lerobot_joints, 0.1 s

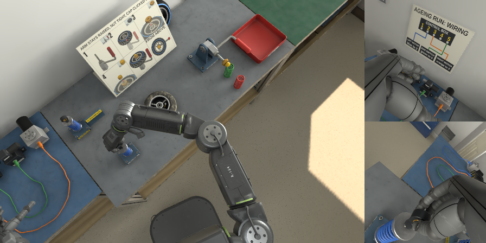R joints 88 9 -87 65 117 -70 -57, 525 87 181, 0 0 -100, -31 95 0, 7, tips 13 29 104, 20 48 105, 5 48 105, -9 35 47, -18 35 43. L joints 47 116 -18 142 69 -67 142, 415 370 418, 79 -29 -54, -32 -95 5, 81, tips 13 10 103, 18 -89 104, 3 -89 105, -11 -90 102, -24 -88 86. Torso joints 701. Base. Camera 247 -73 1125, 27 -11 -96, -41 -91 -1
{"right_j1.pos": 87.9, "right_j2.pos": 8.7, "right_j3.pos": -86.8, "right_j4.pos": 64.9, "right_j5.pos": 117.2, "right_j6.pos": -69.6, "right_j7.pos": -57.3, "right_grip.pos": 9, "right_thumb_x.pos": 12.9, "right_thumb_y.pos": 28.5, "right_thumb_z.pos": 104.1, "right_index_x.pos": 20.3, "right_index_y.pos": 48.4, "right_index_z.pos": 105.2, "right_middle_x.pos": 4.7, "right_middle_y.pos": 48.4, "right_middle_z.pos": 105.1, "right_ring_x.pos": -8.8, "right_ring_y.pos": 35.0, "right_ring_z.pos": 47.1, "right_little_x.pos": -18.3, "right_little_y.pos": 34.9, "right_little_z.pos": 42.9, "left_j1.pos": 47.3, "left_j2.pos": 116.2, "left_j3.pos": -18.0, "left_j4.pos": 141.6, "left_j5.pos": 68.7, "left_j6.pos": -66.9, "left_j7.pos": 142.1, "left_grip.pos": 100, "left_thumb_x.pos": 12.6, "left_thumb_y.pos": 10.3, "left_thumb_z.pos": 103.3, "left_index_x.pos": 17.8, "left_index_y.pos": -89.0, "left_index_z.pos": 104.3, "left_middle_x.pos": 3.3, "left_middle_y.pos": -89.5, "left_middle_z.pos": 105.3, "left_ring_x.pos": -10.6, "left_ring_y.pos": -90.1, "left_ring_z.pos": 102.1, "left_little_x.pos": -23.7, "left_little_y.pos": -87.9, "left_little_z.pos": 85.8, "t1.pos": 701.3, "forward.pos": 0.0, "left.pos": 0.0, "turn_left.pos": 0.0}

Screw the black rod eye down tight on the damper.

{"right_j1.pos": 87.6, "right_j2.pos": 8.6, "right_j3.pos": -86.9, "right_j4.pos": 64.8, "right_j5.pos": 117.0, "right_j6.pos": -69.4, "right_j7.pos": -57.5, "right_grip.pos": 0, "right_thumb_x.pos": 13.9, "right_thumb_y.pos": 38.9, "right_thumb_z.pos": 100.5, "right_index_x.pos": 18.8, "right_index_y.pos": 41.9, "right_index_z.pos": 102.6, "right_middle_x.pos": 4.9, "right_middle_y.pos": 43.2, "right_middle_z.pos": 102.6, "right_ring_x.pos": -9.0, "right_ring_y.pos": 35.2, "right_ring_z.pos": 46.9, "right_little_x.pos": -18.0, "right_little_y.pos": 34.9, "right_little_z.pos": 42.8, "left_j1.pos": 47.3, "left_j2.pos": 116.2, "left_j3.pos": -18.1, "left_j4.pos": 141.6, "left_j5.pos": 68.6, "left_j6.pos": -66.9, "left_j7.pos": 142.1, "left_grip.pos": 100, "left_thumb_x.pos": 12.6, "left_thumb_y.pos": 10.3, "left_thumb_z.pos": 103.3, "left_index_x.pos": 17.8, "left_index_y.pos": -89.0, "left_index_z.pos": 104.3, "left_middle_x.pos": 3.3, "left_middle_y.pos": -89.5, "left_middle_z.pos": 105.3, "left_ring_x.pos": -10.6, "left_ring_y.pos": -90.1, "left_ring_z.pos": 102.1, "left_little_x.pos": -23.7, "left_little_y.pos": -87.8, "left_little_z.pos": 85.8, "t1.pos": 701.3, "forward.pos": 0.0, "left.pos": 0.0, "turn_left.pos": 0.0}
